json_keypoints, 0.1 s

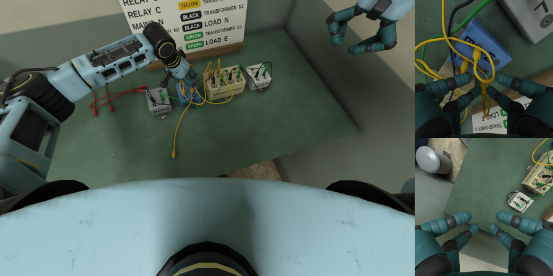R 459 -333 324, 0 0 -100, 68 73 0, 33, tips 19 -24 109, 19 24 109, -19 17 131, -19 -17 131. L 572 87 96, 29 -19 -94, 54 84 0, 32, tips 19 24 109, 19 -24 109, -19 -11 129, -19 11 129. Base. Head 0 68. Camera 111 -1 593, 38 0 -93, 0 -100 0
{"right": {"points": [459.4, -333.3, 444.2, 441.4, -352.7, 324.3, 477.2, -314.2, 324.2], "thumb": [18.6, -24.3, 108.9], "index": [18.6, 24.4, 109.3], "middle": [-18.6, 16.7, 131.2], "ring": [-18.6, -16.7, 131.1]}, "left": {"points": [537.7, 109.3, 208.9, 585.9, 108.6, 96.0, 557.9, 64.8, 96.2], "thumb": [18.6, 23.9, 109.4], "index": [18.6, -24.2, 109.2], "middle": [-18.6, -11.1, 129.0], "ring": [-18.6, 11.5, 129.4]}, "base": [0.0, 0.0, 0.000], "head": [0.001, 1.180]}

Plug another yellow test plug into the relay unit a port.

{"right": {"points": [459.5, -333.1, 444.2, 441.5, -352.7, 324.3, 477.3, -314.2, 324.1], "index": [18.6, 24.5, 109.4], "middle": [-18.6, 17.1, 131.2], "ring": [-18.6, -16.7, 131.2]}, "left": {"points": [538.2, 108.7, 218.3, 586.3, 107.7, 105.3, 557.9, 64.2, 105.6], "thumb": [18.6, 24.0, 109.5], "index": [18.6, -24.4, 109.3], "middle": [-18.6, 4.5, 121.3], "ring": [-18.6, -4.4, 121.5]}, "base": [0.0, 0.1, 0.000], "head": [0.000, 1.180]}
